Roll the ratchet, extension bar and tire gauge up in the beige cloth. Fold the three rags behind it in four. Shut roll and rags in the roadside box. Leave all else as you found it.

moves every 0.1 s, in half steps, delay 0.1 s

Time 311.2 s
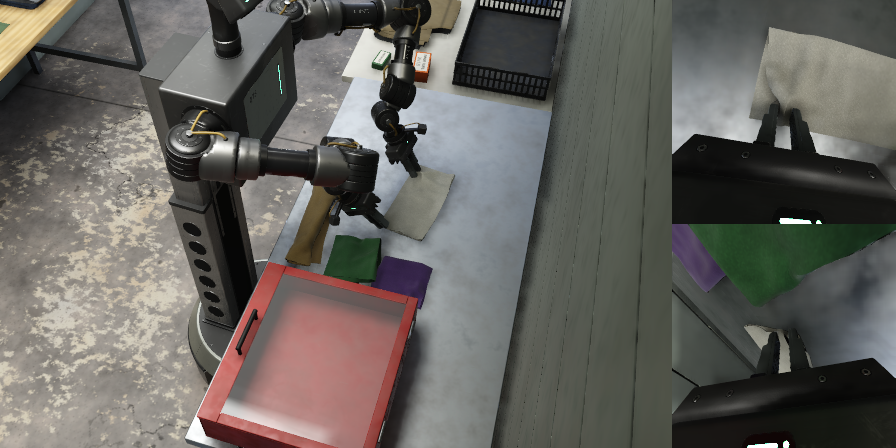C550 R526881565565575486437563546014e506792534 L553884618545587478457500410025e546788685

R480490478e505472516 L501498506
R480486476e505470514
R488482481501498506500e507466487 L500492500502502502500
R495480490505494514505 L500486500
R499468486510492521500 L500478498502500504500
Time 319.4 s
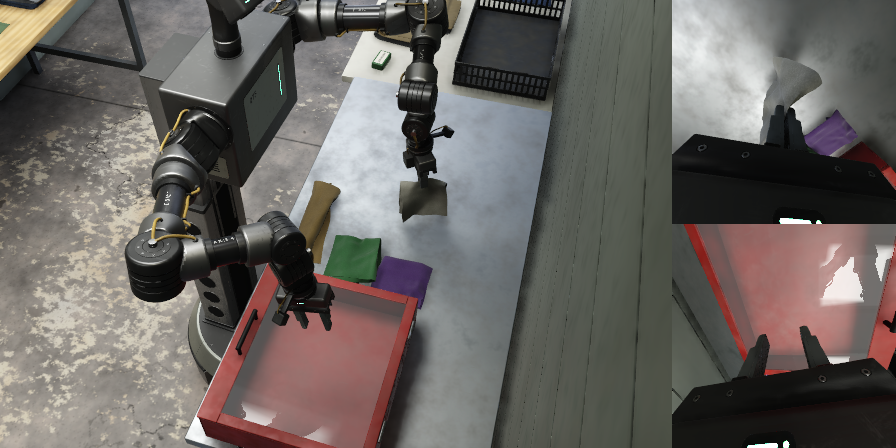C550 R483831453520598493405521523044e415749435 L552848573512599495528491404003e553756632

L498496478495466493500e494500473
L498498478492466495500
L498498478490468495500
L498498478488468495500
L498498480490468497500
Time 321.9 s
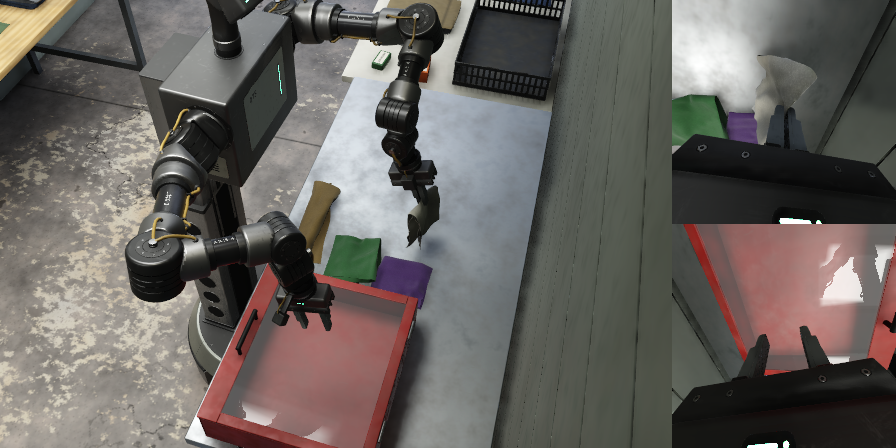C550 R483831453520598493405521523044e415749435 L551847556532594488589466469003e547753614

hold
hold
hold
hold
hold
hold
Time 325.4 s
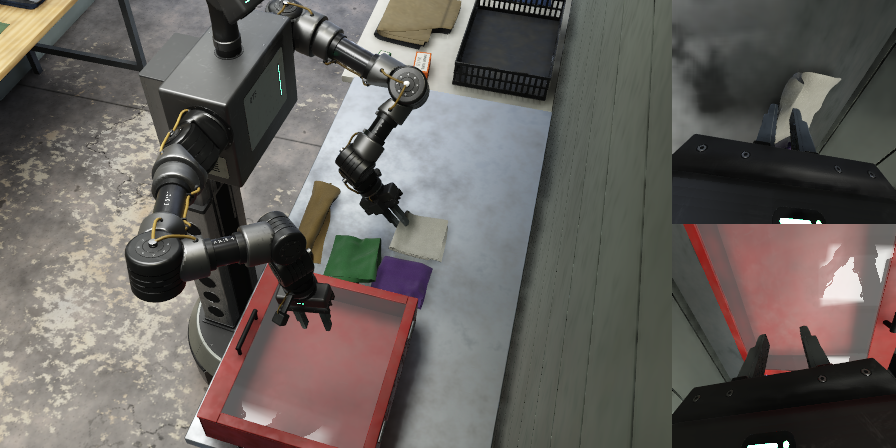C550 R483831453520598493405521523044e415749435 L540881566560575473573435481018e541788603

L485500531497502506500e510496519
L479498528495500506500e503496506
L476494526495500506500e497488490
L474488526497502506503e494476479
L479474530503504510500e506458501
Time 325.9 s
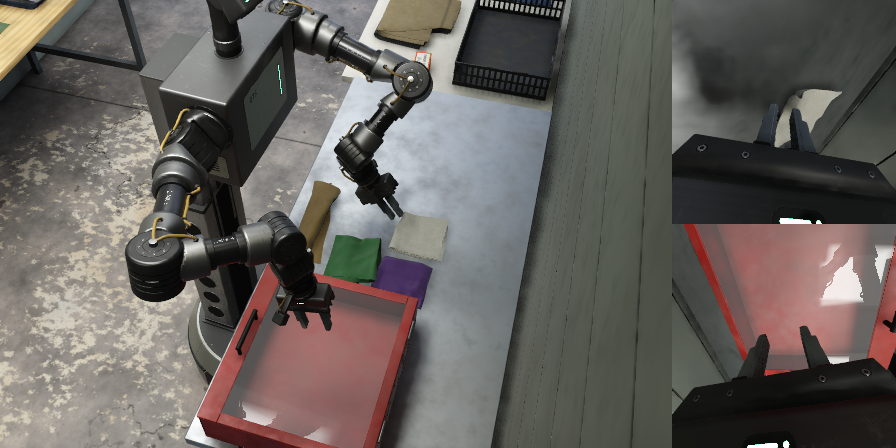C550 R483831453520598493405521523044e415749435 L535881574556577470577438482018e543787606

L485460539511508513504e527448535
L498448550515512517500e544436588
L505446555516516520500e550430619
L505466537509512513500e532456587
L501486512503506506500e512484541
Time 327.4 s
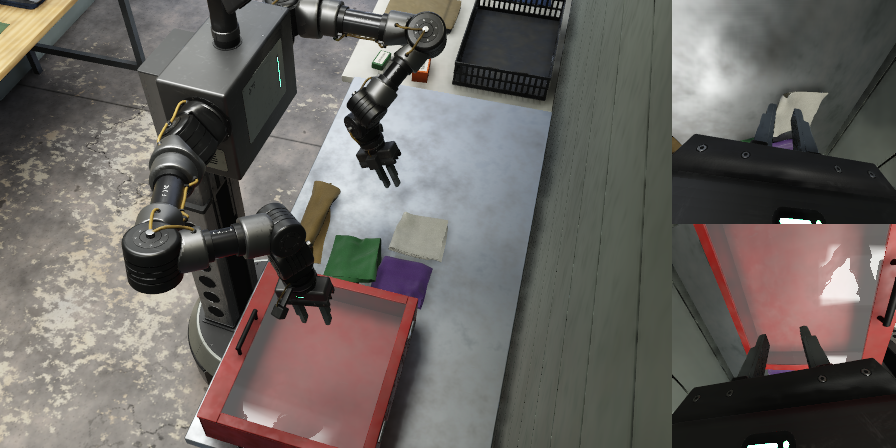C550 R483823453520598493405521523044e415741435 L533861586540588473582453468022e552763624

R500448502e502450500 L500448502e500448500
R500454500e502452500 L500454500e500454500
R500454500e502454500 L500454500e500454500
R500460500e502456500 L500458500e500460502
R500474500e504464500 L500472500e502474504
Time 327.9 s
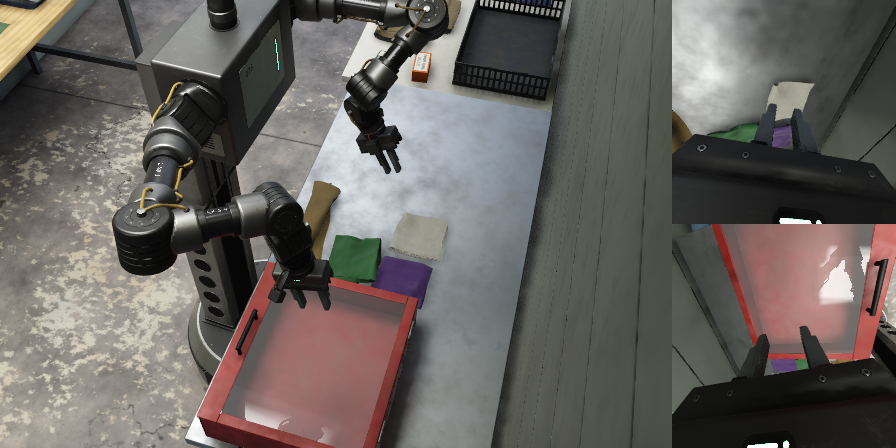C550 R483809453520598493405521523044e415728436 L533847586540588473582453468022e552749624

R500488500 Le502490502
hold
hold
hold
hold
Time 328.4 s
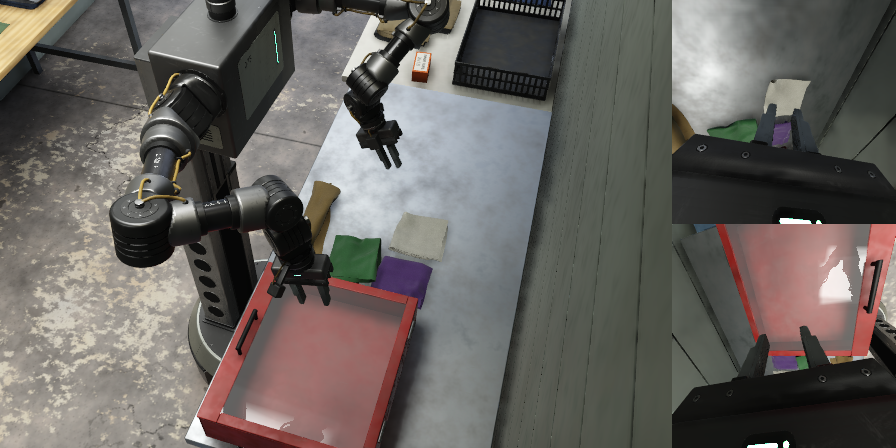C550 R483806453520598493405521523044e415724436 L533844586540588473582453468022e552746624

R484512505499502506500 L501498510498500504500
R465528507501502512497 L508498523495500508500e516516588
R449546512501504516500 L515500539493500509500e518528634
R438554517500504520500 L518500550491502513500e510524665
R430560518500506524497 L519498554489502515500e492522682
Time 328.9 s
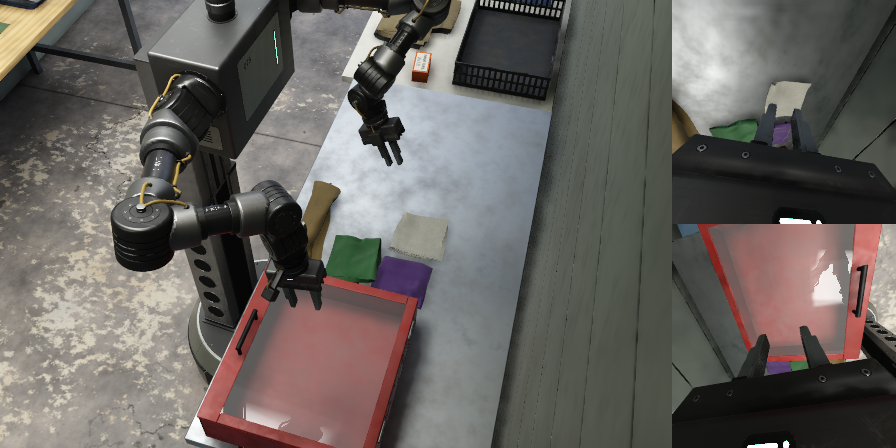C550 R477812454513599494404514525043e415725435 L534843590536589471584455469022e555749640

R428560516502506526496 L519498554489502515500
R429560514502506528500 L521496558489502515500
R429562514501506530500 L523500562486500517500
R434558516500504524500 L524500566486500521500
R440556519496502518497e518536496 L526500573486502523500
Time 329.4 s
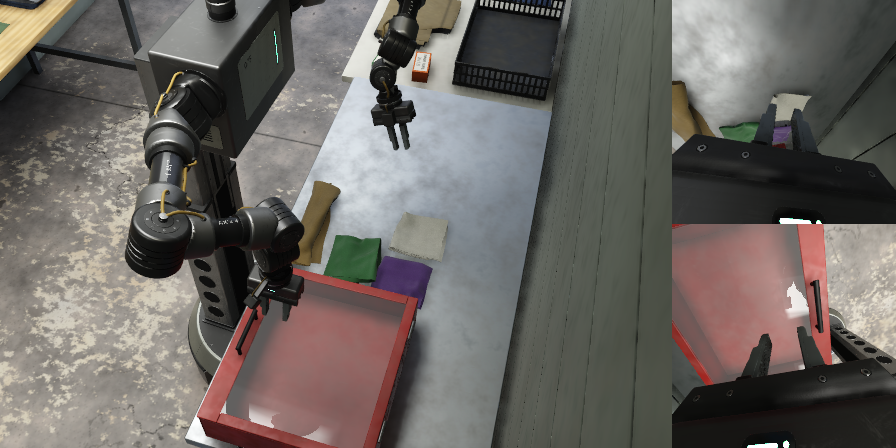C550 R458828458488599495405490530037e421731435 L540843605523590463589465472022e548754684

R446552517495500512500 L527502577486502523500
R450550516495498506500 L525506579488502521500
R459544514496498502500 L524508574488502521500
R467536513496498502500 L522508568490500519500e460490547
R477524510496498502500e508524501 L519508554493500515500e482490519
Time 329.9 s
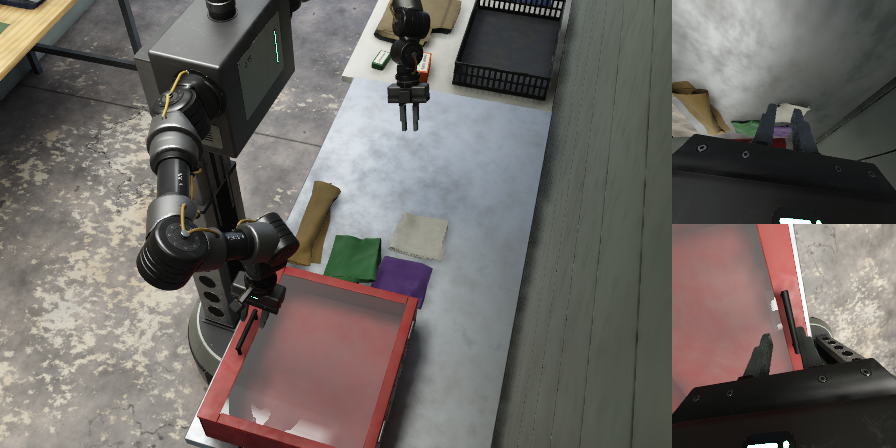C550 R445842463479597491407482531034e425740434 L547844625505588452594480474022e532753711

R487516509496498500497 L513506537495500512500e482496519
L506504519e489504511
L501500506500500502500e496504504
Le502498498
hold
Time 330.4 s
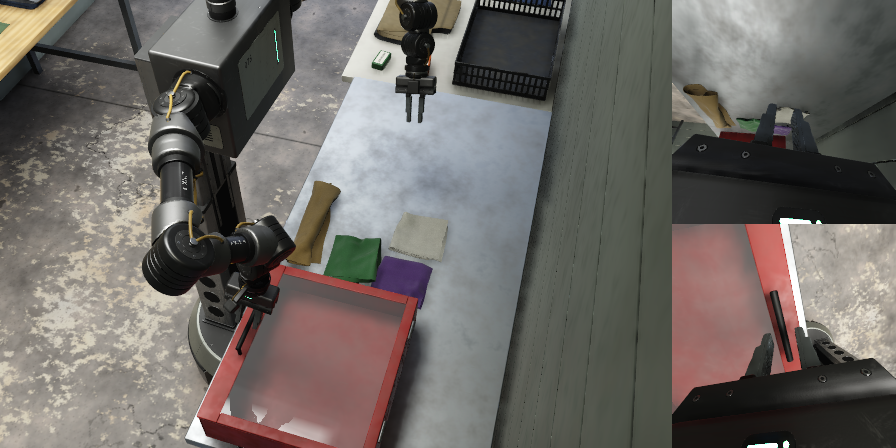C550 R441846465479597488406483530031e426743434 L550846634497586449596488474022e528752716

hold
hold
hold
R498508498
R496518496e496518500 Le500498500
R494528495e496524500 Le500496500
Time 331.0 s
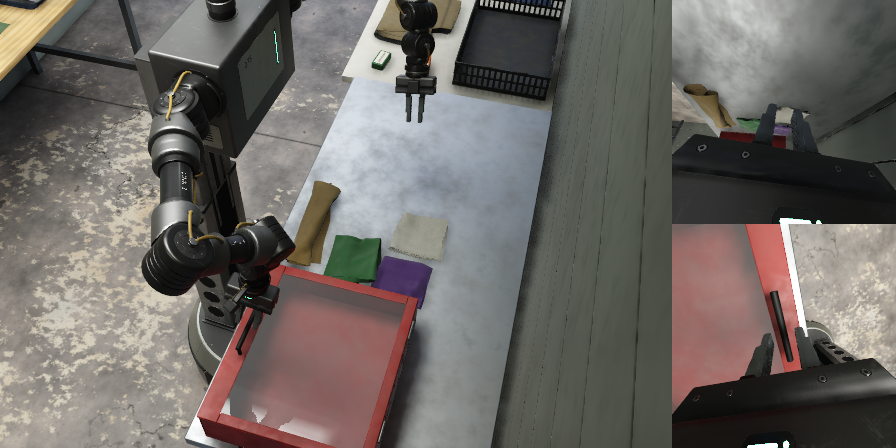C550 R441846464479597488406483530031e426743434 L550846634497586449596488474022e528751716

R495534493500500500497e492528499
R495534493500500500497e494528501
R492532495e492524499
R494524497e496518502
R496516500e494512499
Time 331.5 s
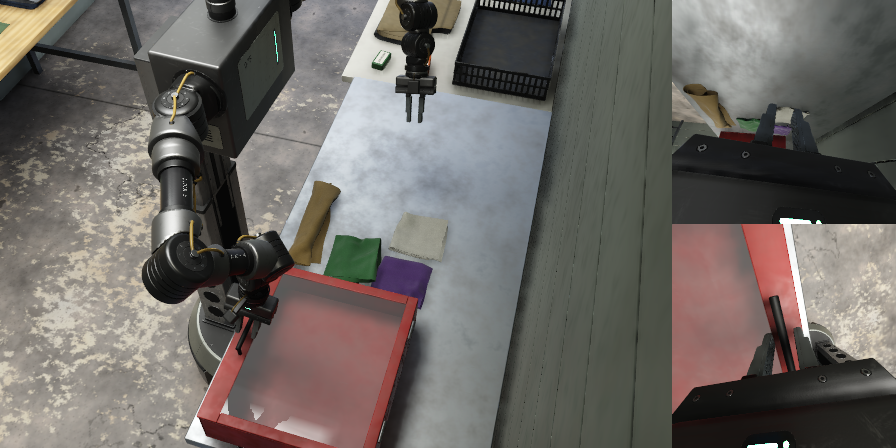C550 R440854463478597488406482530028e425750434 L550846633497586449596488474022e528751715

R498508500e498506500 Le496506504
hold
hold
R500498500500500500495
hold
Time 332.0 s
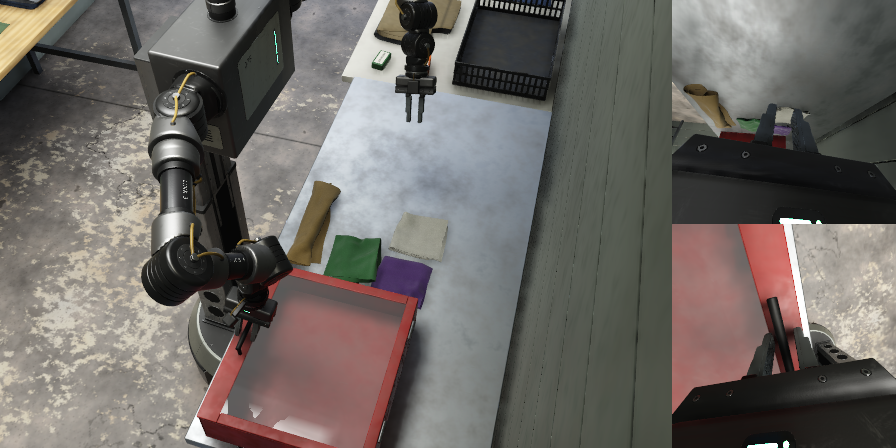C550 R439857463478597488406483530028e424752434 L550846633497586449596488474022e528751716

hold
R500500500500500500495
hold
R500500500500500500495
hold
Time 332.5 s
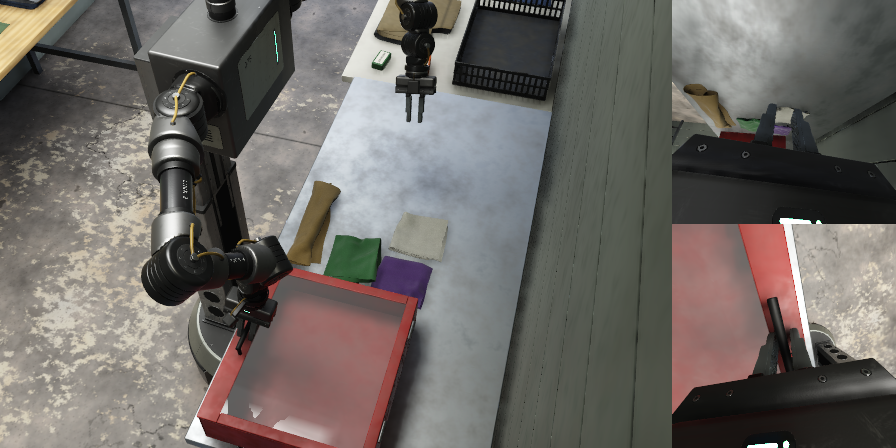C550 R439857463478597488406483530018e424752434 L550846633497586449596488474022e528751716

R500500500500500500496
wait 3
R500500500500500500497
R500500500500500500505
hold
hold
R500494500
R500488500
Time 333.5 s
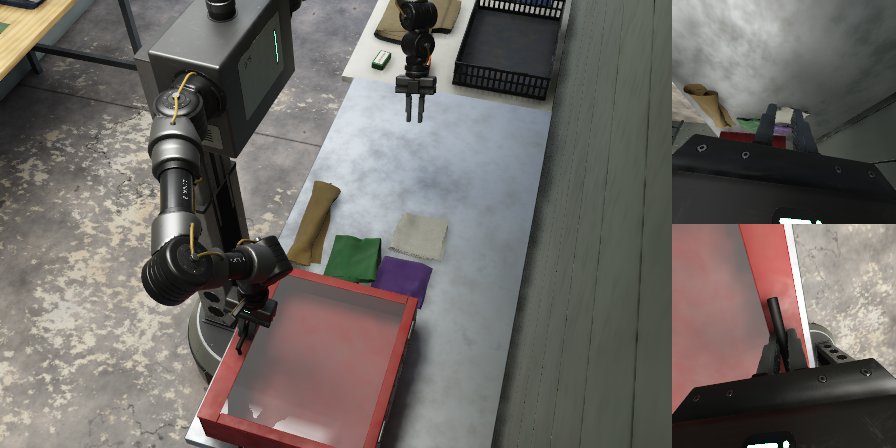C550 R439857463478597488406483530012e424752434 L550846633497586449596488474022e528751716

R502480500500500498500
R502476498
R504470498498500496500
R506468499
R504478498
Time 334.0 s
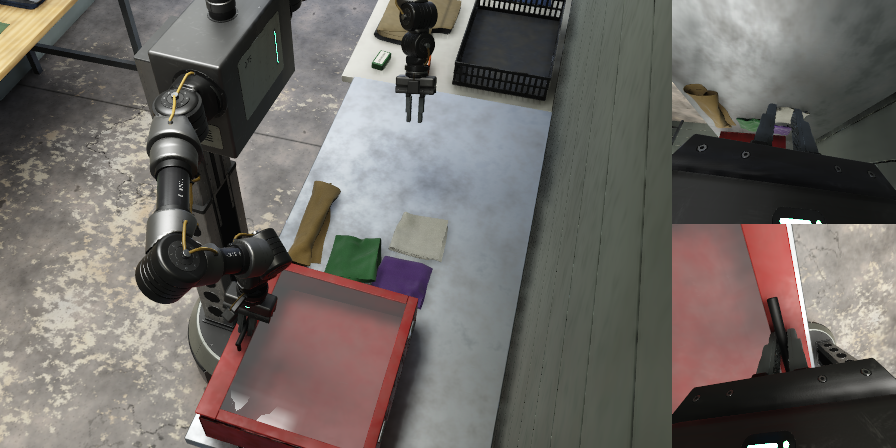C550 R440851462480597488406484530012e422749434 L550846634497586449596488474022e528751716

hold
R500498500
hold
R500496500
R504480498498500498500
R508462497498500496500
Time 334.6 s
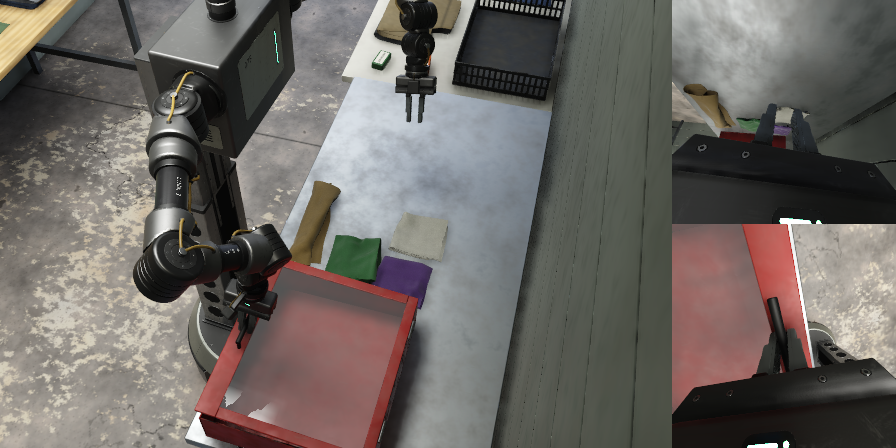C550 R441848462480597488406484530011e421748434 L550846633497586449596488474022e528751716

R514448495498500496500
R518438496499500494500
R525430494499500492500
R529424491497500492500e488452501
R535422489497500492500e499440506
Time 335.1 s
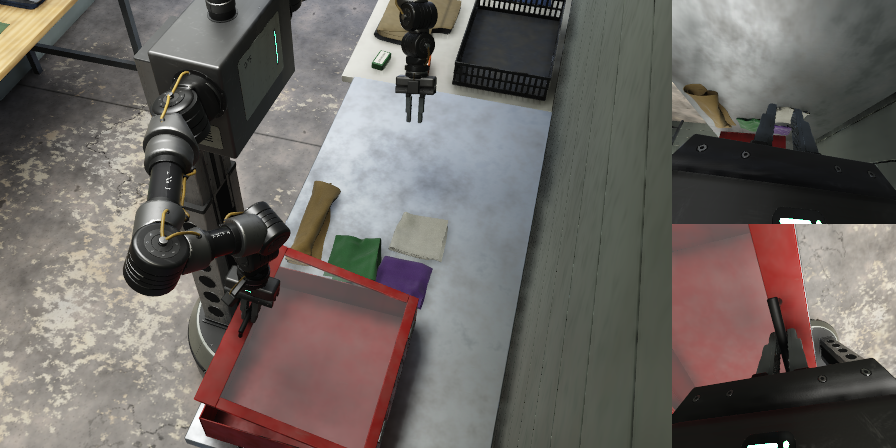C550 R445833461484598487405489530012e417742433 L550846633497586449596488474022e528751716

R541420488497500492500e503432508
R547420486497500492500e505434510
R552424484497500492500e509436513 L500500500
R556428483497500492500e511438515
R560430483497500492500e513444515
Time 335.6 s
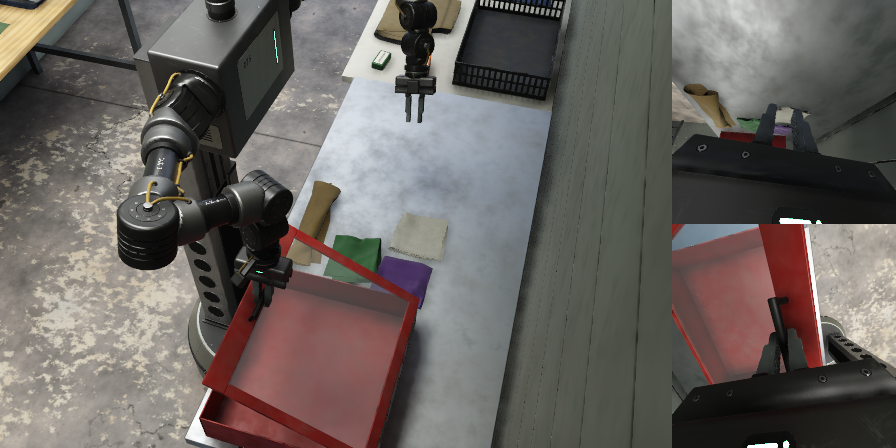C550 R456812458490598485405495530012e417725435 L550846633497586449596488474022e528751716

R564434482497500492500e517452516
R568436480497500492500e521452516
R572440478497500492500e522444520
R576444477497500490500e528446525
R574452476497500490500e528458523
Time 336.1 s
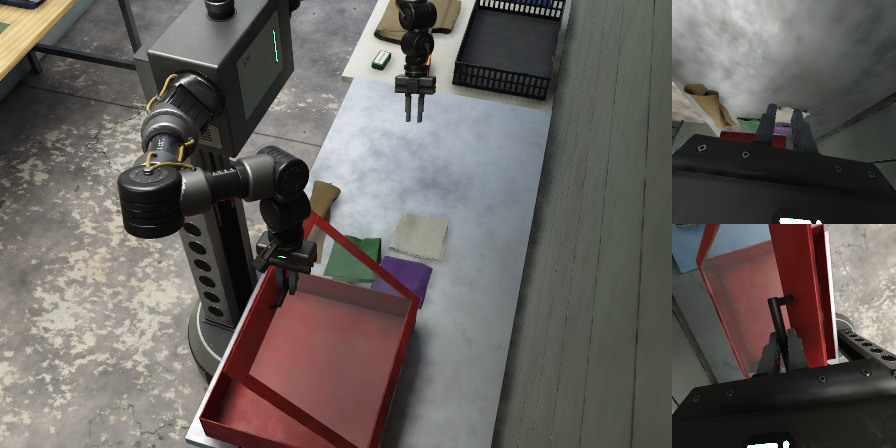C550 R471795453496599483405501530012e422711440 L549845634497586449596488474022e528751716

R572460478497500492500e531472517
R566468480497500492500e531480515
R562474481497500492500
R554480483
R547486486498500496500
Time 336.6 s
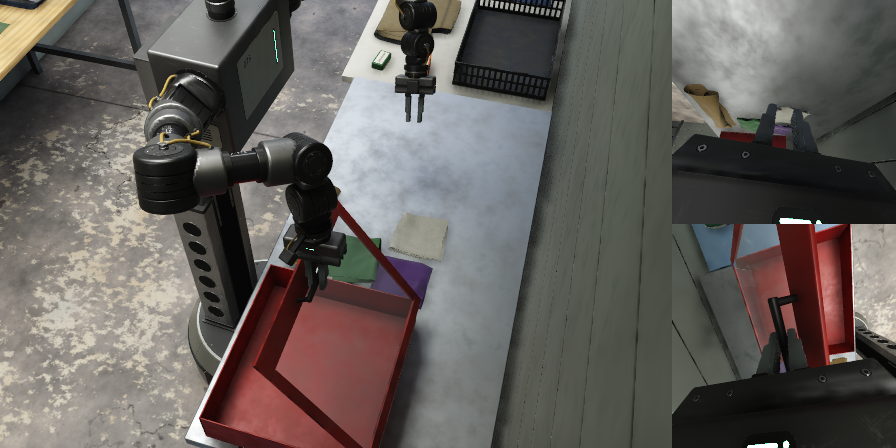C550 R487784448502598481405507530012e429702444 L549845634497586449596488474022e528751716

R531494491
hold
hold
hold
R516496495500500498500
R531486491498500496500
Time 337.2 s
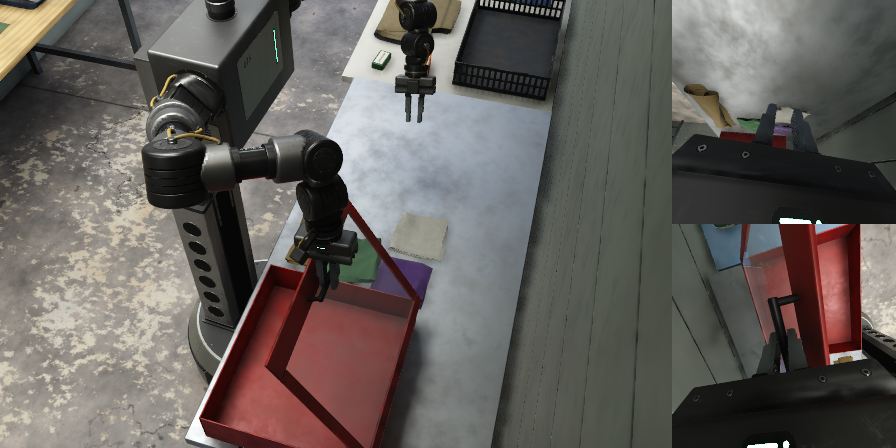C550 R491782446503598481405509530011e432701446 L550845634497586449596488474022e528751716

R550478484499500494500
R562476481499500494505
R574476478498500496500
R582478475496500496505e563484534
R587482473
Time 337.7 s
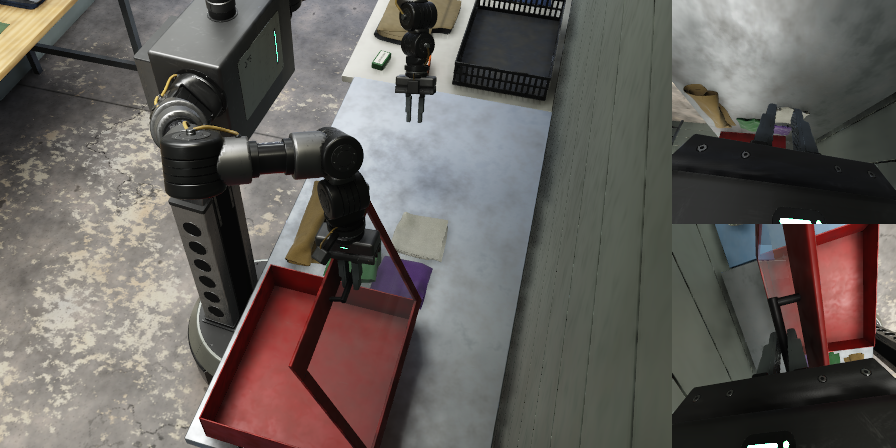C550 R504777442506598480405512530011e441699450 L550846634497586449596488474022e528751716

R589486474
R582492475
R576496477
R566500480
R560502481
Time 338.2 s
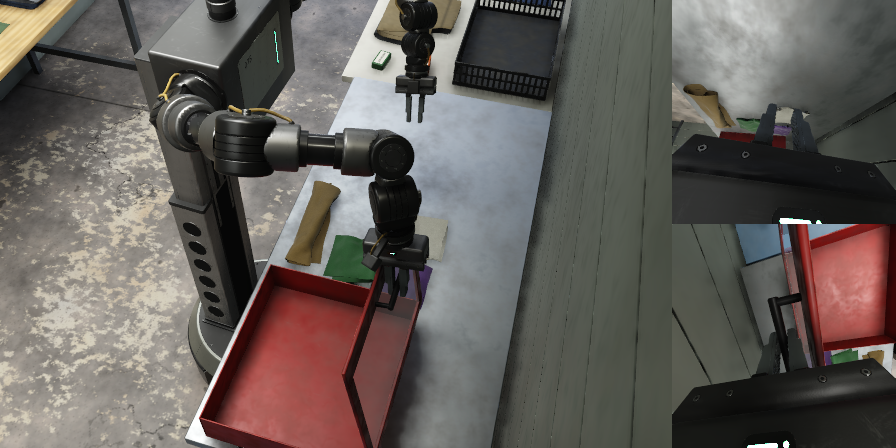C550 R526774435507598479405513530012e461699460 L550846633497586449596488474022e528751716

R552504484
R545504486
R539504487500500498500
R531504491
R523504494
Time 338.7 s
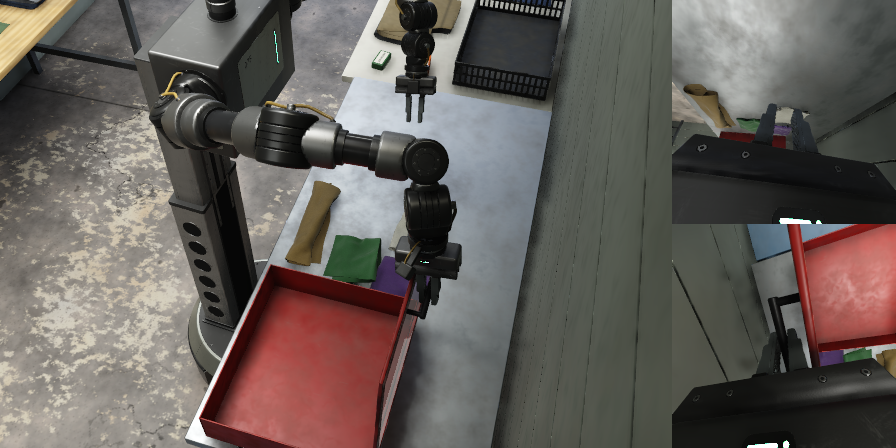C550 R539774431507598480406513530012e476705469 L550846633497586449596488474022e528751716

R514502495
R508502497
hold
hold
R500500500
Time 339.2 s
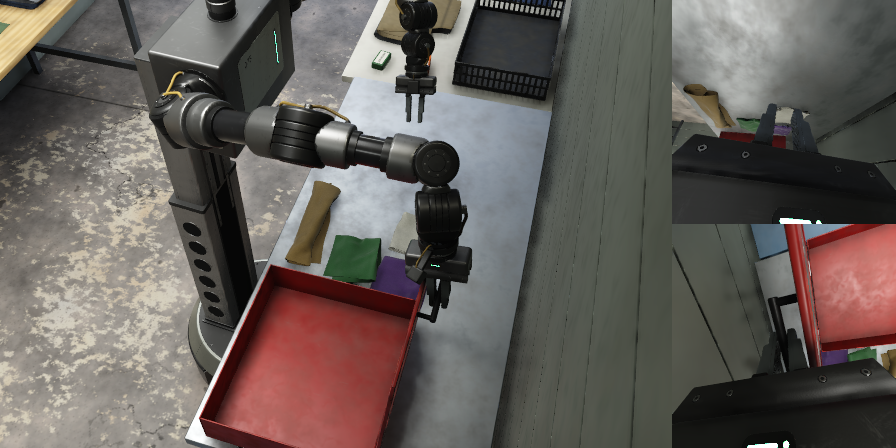C550 R543775430508598479406514530011e481708473 L550846634497586449596488474022e528751716

R500500500500500500510
R502500500500500500507
R504498498500500500512
R504498498
R504498498500500500506
R504498498
